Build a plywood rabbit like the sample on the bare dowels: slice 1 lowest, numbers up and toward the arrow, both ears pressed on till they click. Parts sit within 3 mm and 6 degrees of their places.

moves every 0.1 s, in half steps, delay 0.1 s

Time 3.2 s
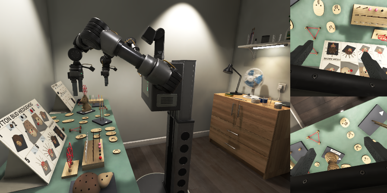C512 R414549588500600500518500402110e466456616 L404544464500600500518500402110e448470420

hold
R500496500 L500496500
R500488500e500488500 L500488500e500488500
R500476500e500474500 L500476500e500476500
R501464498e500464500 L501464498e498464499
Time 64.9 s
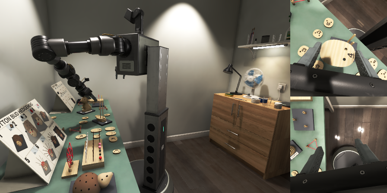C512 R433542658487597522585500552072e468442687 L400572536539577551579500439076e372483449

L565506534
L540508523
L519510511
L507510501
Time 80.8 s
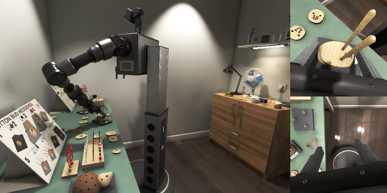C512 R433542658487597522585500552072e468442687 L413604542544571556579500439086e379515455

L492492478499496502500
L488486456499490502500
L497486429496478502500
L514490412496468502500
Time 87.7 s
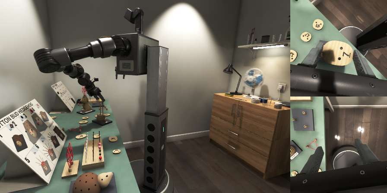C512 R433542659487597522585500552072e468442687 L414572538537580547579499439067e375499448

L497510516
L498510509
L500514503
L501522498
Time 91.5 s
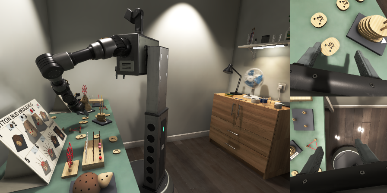C512 R433542658487597522585500552072e468442687 L378600528519581556595500468077e381505443

L387512478499464502500
L385512482499464502500
L388514484500464500500
L389516485500466500500
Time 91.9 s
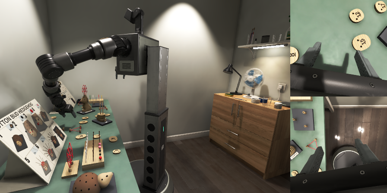C512 R433542658487597522585500552072e468442687 L354603523504581559600499494077e381506443

L391518484499468502500
L389520485499470502500
L401522487499474502500
L424522491499480502500
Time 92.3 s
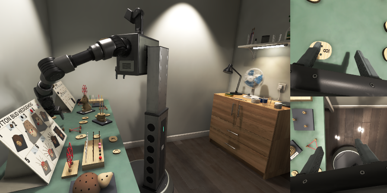C512 R433542658487597522585500552072e468442687 L331607520491581558599499516077e378509450

L456516497499488502500
L483508499
hold
hold
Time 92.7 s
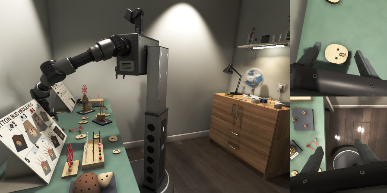C512 R433542658487597522585500552072e468442687 L323610519487581557597499523077e376513457

hold
L500522500
L499542502502500501500
L500542503
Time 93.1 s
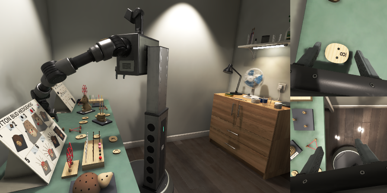C512 R433542658487597522585500552072e468442687 L323613519487581557597500523077e376514457

L502528501
hold
hold
L501500498
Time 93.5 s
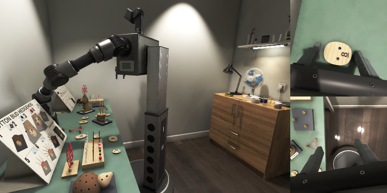C512 R433542658487597522585500552072e468442687 L323618519486581558597500523077e377518461

L500500500500500500472
hold
hold
L500500500
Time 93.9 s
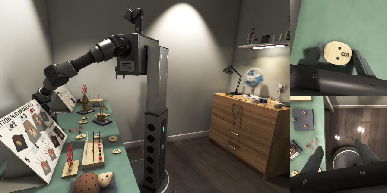C512 R433542658487597522585500552072e468442687 L323618519486581558597500523061e377518461

hold
hold
L503498500500500500490
L512482502500502500500
L525462505500504500500
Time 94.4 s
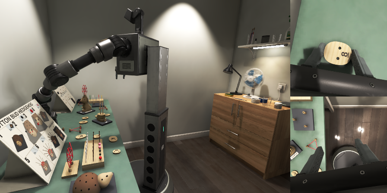C512 R433542658487597522585500552072e468442687 L323617519486581557597500523060e377518461

L551444511500512500500
L577436515500522500500
L590434518500528500500
L594438519501532498500
